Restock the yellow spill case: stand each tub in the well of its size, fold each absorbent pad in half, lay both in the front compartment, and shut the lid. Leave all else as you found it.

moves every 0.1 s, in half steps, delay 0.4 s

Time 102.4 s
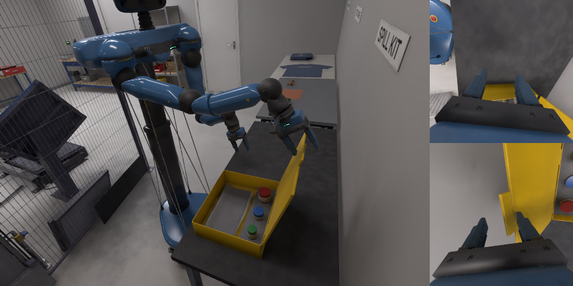C533 R566607393549584477424554534063e470576446 L523675497528595487587469461059e465650567

R487536498500500500495
R479542501
R473534505500500496479
R460512515498500492500
R446488523497500490500
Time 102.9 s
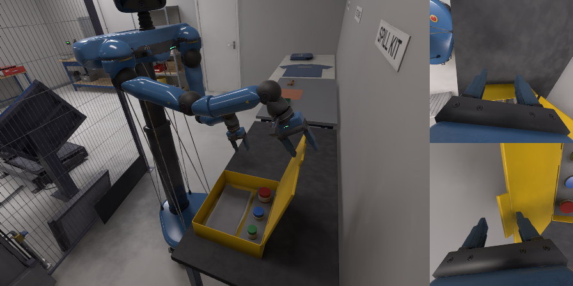C533 R565611393549584477423554534063e469580446 L523675497528595487587469461059e465650567

R434486531495500491489
R423486535494500490500
R413490539494500487496
R408496542494500487500
R407504543494500487496
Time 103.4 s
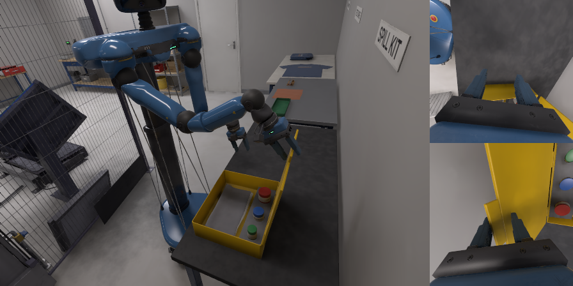C533 R553613397555579475428561533036e460604449 L523675497528595487587469461059e465650567

R407512543493500485500
R408520542493500485497
R410528541495500489500
R413536541498500492496
R414544540496500493500
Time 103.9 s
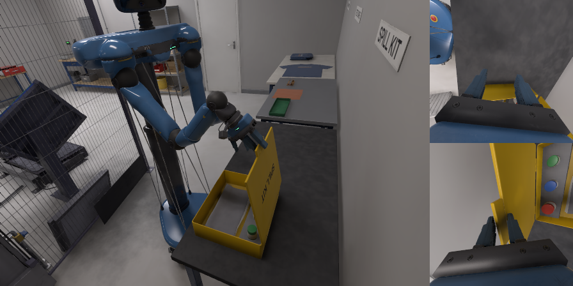C533 R528613409565570470437572529028e442628458 L523675497528595487587469461059e465650567

R418550538496500493500
R421556536498500492500
R425564534498500492496
R430570531496500493500
R434574531496500493500
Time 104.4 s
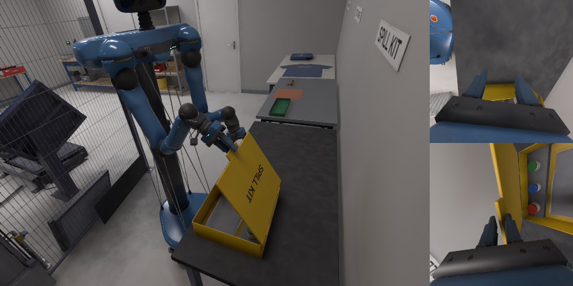C533 R503624420571562467443578526021e417645472 L523675497528595487587469461059e465650567

R442580528497500495500
R447586525497500495500
R454594521499500494500 L500500500
R462596518500500496505
R469598514498500497500
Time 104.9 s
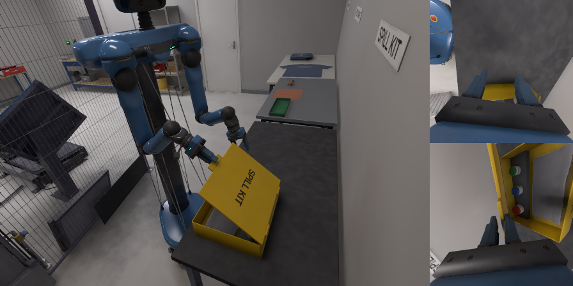C533 R485643428575556466449583523017e388650494 L523675497528595487587469461059e465650567

R476596510498500497508
R484580508498500497500
R491564505
R495550503499500498500
R498540501
